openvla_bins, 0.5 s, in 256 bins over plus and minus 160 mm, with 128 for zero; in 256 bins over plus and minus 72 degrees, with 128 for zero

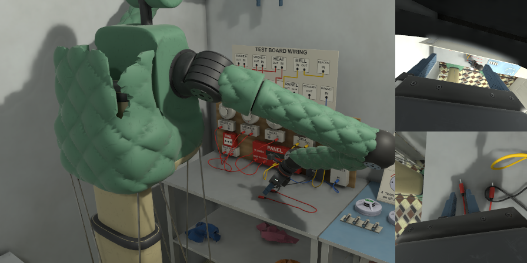R 306 259 1798, -47 70 54, 46 -32 82, 24. L 338 -604 1925, 5 94 34, 76 18 -63, 110. Camera 921, -6 -94 -34

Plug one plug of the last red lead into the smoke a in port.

117 145 142 128 129 127 55 128 128 128 128 128 128 255
